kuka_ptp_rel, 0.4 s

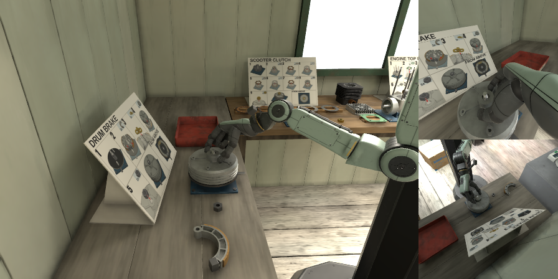R joints 51 -6 113 18 -56 34, 482 -330 110, 64 19 -75, 28 -96 0, 38, tips 20 17 148, 19 96 150, 8 52 90, -13 48 80. Torso joints 684. Camera 729 441 575, -25 -85 -45, -96 29 0

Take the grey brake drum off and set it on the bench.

PTP_REL {A1 -0.01, A2 0.03, A3 -0.05, A4 -0.02, A5 0.00, A6 0.02}
GRIP(30.7)
SET_thumb({thumb_x -0.4, thumb_y 4.9, thumb_z 0.0})
SET_index({index_x -0.2, index_y -4.2, index_z 0.0})
